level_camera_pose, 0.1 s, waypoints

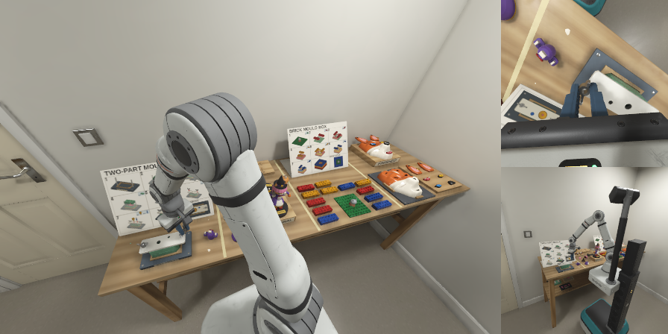R -259 600 353, 1 100 -1, -59 0 -81, 15. Base. Camera 715, 0 63 78, 100 0 0
R435650338501600499441500419015 B500500500

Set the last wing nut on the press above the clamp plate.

R431651337500600499441499419007
